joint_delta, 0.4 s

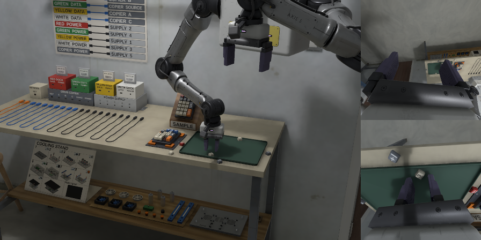R joints -6 40 -72 117 5 -76 50, 98 -155 42, 0 0 -100, 42 -91 0, 33. L joints 77 41 -58 102 85 -115 57, 523 225 538, 0 0 -100, 0 -100 0, 94. Torso joints 587. Base. Camera 1516 783 800, -74 -58 -35, -62 79 1

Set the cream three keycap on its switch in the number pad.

R498495497477496519496500 B500500500
